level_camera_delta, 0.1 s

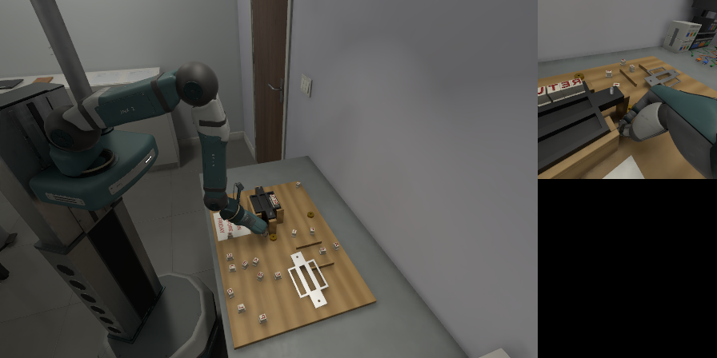R -20 732 651, 22 85 48, 79 13 -60, 0, tips 15 38 125, 18 49 125, 7 44 71. Base. Camera 773, 0 61 79, 100 -1 0

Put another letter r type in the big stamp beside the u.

R499503499500500501500t501503499i499501500m500500500 B500500500
